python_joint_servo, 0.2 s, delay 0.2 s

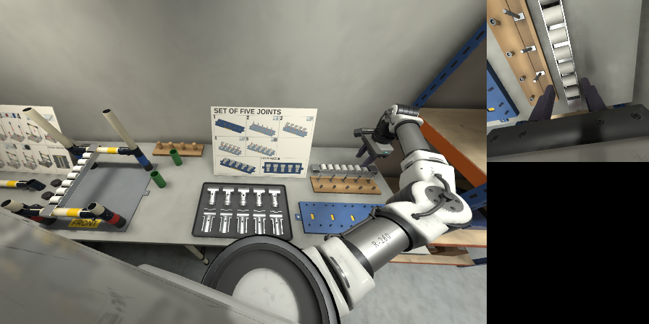R joints 55 90 -92 52 -89 89 -109, 830 -335 86, 0 0 -100, 97 26 0, 45. Torso joints 684. Base. Camera 243 23 620, 61 19 -77, 29 -96 0
arm.servo_j([0.968, 1.577, -1.598, 0.902, -1.549, 1.553, -1.901])
arm.gripper.move(0.045)
torso.move(0.684)
base.move(0.000, 0.000, 0.000)

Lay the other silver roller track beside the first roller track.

arm.servo_j([1.022, 1.526, -1.634, 1.102, -1.582, 1.494, -1.762])
